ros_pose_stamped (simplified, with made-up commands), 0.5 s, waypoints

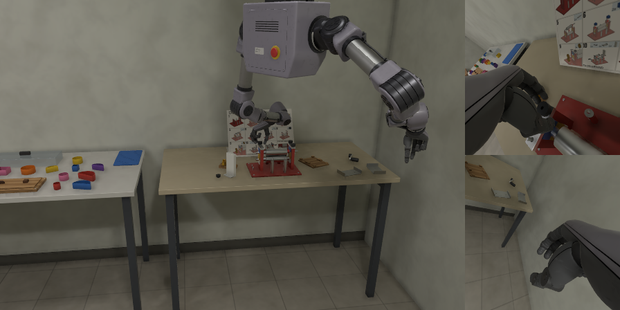R 321 -385 312, 0 0 -100, 94 34 0, 36, tips 15 21 125, 23 72 126, 5 72 125, -11 40 66, -27 38 59. L 304 458 163, 1 0 -100, 46 -89 0, 35, tips 15 -22 124, 23 -72 125, 5 -72 125, -11 -40 66, -27 -38 59. Base. Camera -1059 -1083 822, 57 75 -34, 80 -60 0
right_pose: {position: {x: 0.3211, y: -0.3854, z: 0.3121}, orientation: {x: 0.575, y: 0.818, z: 0.001, w: 0.000}}
right_gripper: {position: 0.0357}
right_thumb: {thumb_x: 0.0151, thumb_y: 0.0214, thumb_z: 0.1247}
right_index: {index_x: 0.0227, index_y: 0.0718, index_z: 0.1255}
right_middle: {middle_x: 0.0050, middle_y: 0.0724, middle_z: 0.1252}
right_ring: {ring_x: -0.0113, ring_y: 0.0403, ring_z: 0.0657}
right_little: {little_x: -0.0271, little_y: 0.0379, little_z: 0.0592}
left_pose: {position: {x: 0.3037, y: 0.4583, z: 0.1626}, orientation: {x: 0.972, y: 0.234, z: 0.002, w: 0.002}}
left_gripper: {position: 0.0350}
left_thumb: {thumb_x: 0.0151, thumb_y: -0.0218, thumb_z: 0.1241}
left_index: {index_x: 0.0227, index_y: -0.0719, index_z: 0.1252}
left_middle: {middle_x: 0.0050, middle_y: -0.0718, middle_z: 0.1249}
left_ring: {ring_x: -0.0113, ring_y: -0.0401, ring_z: 0.0656}
left_little: {little_x: -0.0271, little_y: -0.0377, little_z: 0.0595}
base: {forward: 0.0000, left: 0.0000, turn_left: 0.000}

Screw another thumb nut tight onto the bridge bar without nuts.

right_pose: {position: {x: 0.3209, y: -0.3854, z: 0.3120}, orientation: {x: 0.575, y: 0.818, z: 0.001, w: 0.000}}
right_thumb: {thumb_x: 0.0152, thumb_y: 0.0214, thumb_z: 0.1247}
right_index: {index_x: 0.0228, index_y: 0.0718, index_z: 0.1255}
right_middle: {middle_x: 0.0050, middle_y: 0.0722, middle_z: 0.1251}
right_ring: {ring_x: -0.0115, ring_y: 0.0402, ring_z: 0.0658}
right_little: {little_x: -0.0272, little_y: 0.0378, little_z: 0.0593}
left_pose: {position: {x: 0.3028, y: 0.4580, z: 0.1627}, orientation: {x: 0.972, y: 0.237, z: -0.001, w: 0.003}}
left_gripper: {position: 0.0231}
left_thumb: {thumb_x: 0.0151, thumb_y: -0.0295, thumb_z: 0.1241}
left_index: {index_x: 0.0222, index_y: -0.0667, index_z: 0.1252}
left_middle: {middle_x: 0.0050, middle_y: -0.0666, middle_z: 0.1249}
left_ring: {ring_x: -0.0115, ring_y: -0.0403, ring_z: 0.0651}
left_little: {little_x: -0.0271, little_y: -0.0377, little_z: 0.0596}
